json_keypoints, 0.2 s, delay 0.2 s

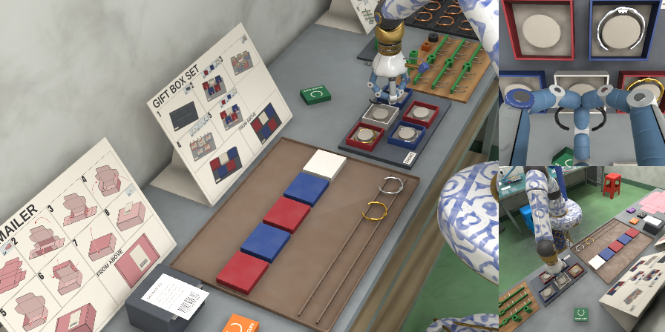R 481 -307 81, -7 -1 -100, 51 86 -5, 3, tips 0 -10 132, 7 4 133, -9 5 132. Base. Camera -44 1222 1172, 42 -65 -63, -86 -50 -6
{"arm": {"points": [489.5, -305.7, 201.1, 474.8, -316.8, 82.0, 486.4, -297.0, 80.9], "thumb": [0.0, -9.5, 132.3], "index": [7.3, 3.6, 132.6], "middle": [-9.4, 5.2, 132.4]}, "base": [0.0, 0.0, 0.000]}

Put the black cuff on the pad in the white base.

{"arm": {"points": [492.9, -305.0, 194.0, 475.5, -314.6, 75.2, 485.4, -297.3, 74.0], "thumb": [0.0, -7.6, 130.9], "index": [3.2, 2.9, 129.6], "middle": [-6.2, 1.5, 130.1]}, "base": [0.0, -0.2, 0.000]}
